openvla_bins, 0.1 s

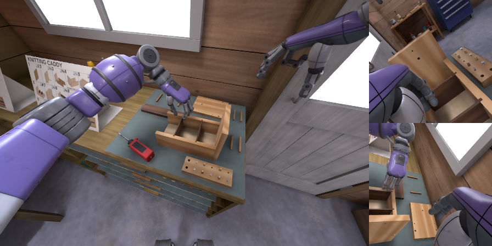R 243 -104 309, 0 65 76, -57 -62 53, 92, tips 14 -7 124, 24 100 125, 6 100 125, -10 41 66. L -18 -37 501, 6 68 73, -93 -22 28, 24, tips 15 -27 124, 24 -66 125, 7 -67 125, -10 -40 66. Base. Head 0 49. Camera 501, 0 -66 -75

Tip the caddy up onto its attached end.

128 128 128 128 128 128 245 128 128 128 128 128 128 128 128 128 128 128 128 128 128 128 128 128 128 65 128 128 128 128 128 128 128 128 128 128 128 128 127 131 127 128 128
